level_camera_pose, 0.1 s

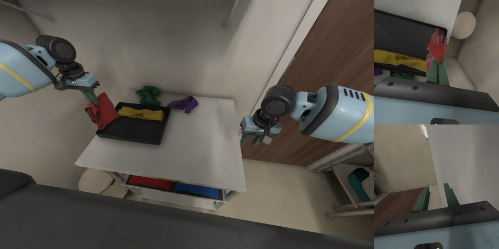R 248 428 272, -1 100 -1, -99 0 11, 36. L -408 353 433, 0 100 0, -99 0 15, 3. Base. Head 8 50. Camera 518, 0 76 65, 100 0 0
R562607318499600499401500511036 L398588358500600500401500515003 B500500500 E500500

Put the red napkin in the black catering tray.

L398588358500600500401500515001
